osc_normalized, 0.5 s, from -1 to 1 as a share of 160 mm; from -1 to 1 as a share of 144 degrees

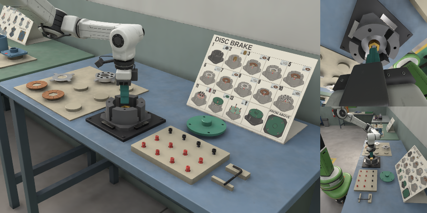R 648 -149 82, 0 0 -100, -71 -70 0, 0. Base. Camera -156 -1061 641, 66 61 -43, 69 -73 3

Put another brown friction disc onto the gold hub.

[-0.146, 0.657, 0.149, 0.001, 0.001, 0.032, 1.00, 0.000, 0.000, 0.000]
